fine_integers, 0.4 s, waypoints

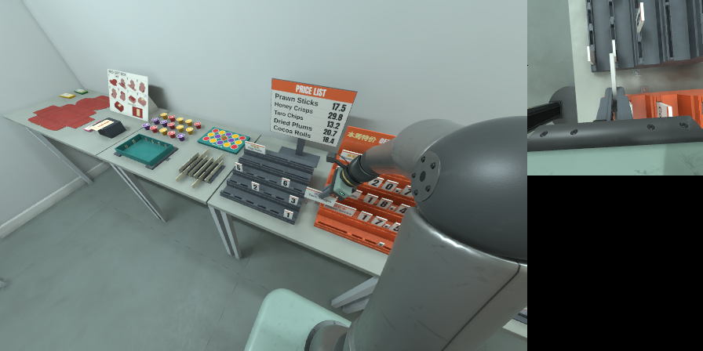R 448 150 167, 0 43 -90, 100 0 0, 5. Base. Camera 5 184 683, 62 28 -73, 42 -91 0
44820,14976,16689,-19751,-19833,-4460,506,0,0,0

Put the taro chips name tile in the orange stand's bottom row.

42322,7696,11714,-19763,-19848,-4395,0,-2,-13,0
